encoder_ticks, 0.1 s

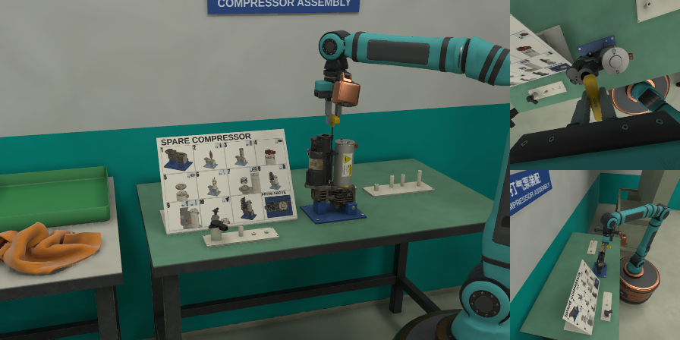R joints -30 -8 97 0 91 -137, 506 252 1065, 0 0 -100, -23 -97 0, 17. Camera -814 1163 1444, 85 -42 -32, -44 -90 0
1712,1957,3151,2049,3083,488,17

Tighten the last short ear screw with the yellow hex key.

1711,1957,3157,2049,3077,490,0
